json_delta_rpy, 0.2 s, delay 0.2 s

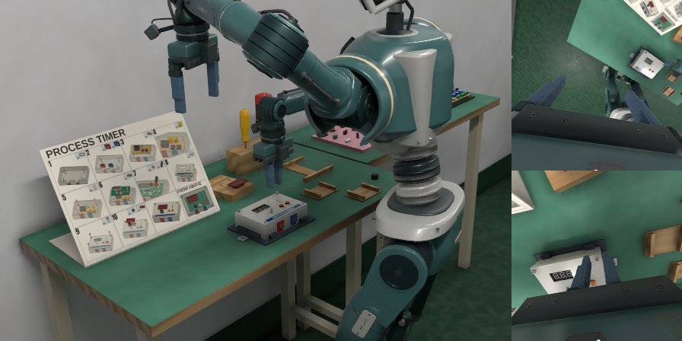R 372 -61 83, 1 0 -100, -28 -96 0, 22. L 321 345 438, 0 0 -100, 0 -100 0, 110. Base. Camera -424 1418 818, 46 -80 -38, -87 -48 -4

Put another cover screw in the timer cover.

{"right": {"position": {"x": 49.9, "y": -20.3, "z": 1.3}}}
